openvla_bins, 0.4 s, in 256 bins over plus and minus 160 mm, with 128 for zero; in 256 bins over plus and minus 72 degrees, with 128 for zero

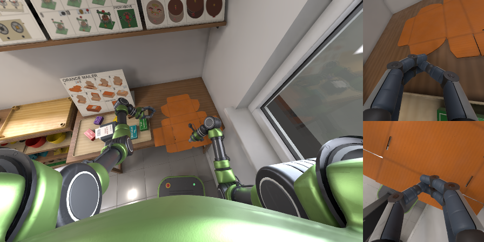R 74 119 845, -20 29 94, 72 -60 34, 0, tips 0 2 142, 12 2 145, -12 2 145. L -217 -73 946, 73 -16 67, 25 97 -5, 0, tips 0 -3 141, 12 -2 144, -12 -2 144. Base. Head -2 60. Camera 1665, 0 -50 -87

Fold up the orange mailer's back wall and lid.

128 129 127 128 128 128 0 128 128 128 128 128 128 128 128 128 128 128 127 128 128 128 0 128 128 128 128 128 128 128 128 128 128 128 128 128 128
